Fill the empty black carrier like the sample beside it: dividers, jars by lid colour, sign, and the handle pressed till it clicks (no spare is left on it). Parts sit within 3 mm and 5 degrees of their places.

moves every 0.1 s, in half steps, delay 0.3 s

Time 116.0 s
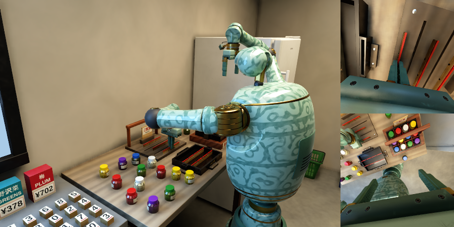C518 R585548582500600500571500571110e643524612 L505651569500600500420500560003e487582500

L521478491500536500500
L531482488500538500500
L540490486500538500500
L546494483498538500500
L548498483498538500500
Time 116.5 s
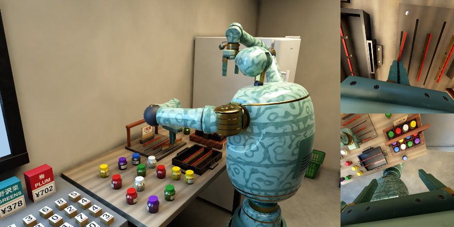C518 R585548582500600500571500571110e643524612 L508644568500600500433500574003e487579499

L550498483500536500500
L550498481500536500500
L550500481500538500500
L548500483500536500500
L550500483500536500500
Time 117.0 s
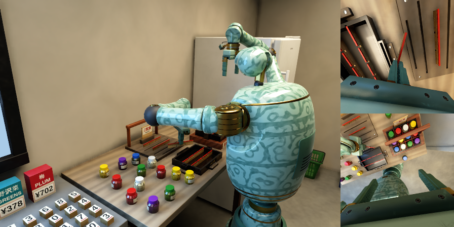C518 R585548582500600500571500571110e643524612 L520642563500600500463500593003e487579500

L550500481500538498500
L548500481498538498500
L548498483498536500500
L548500483500536500500e510514517
L544502484500538500500e510518515
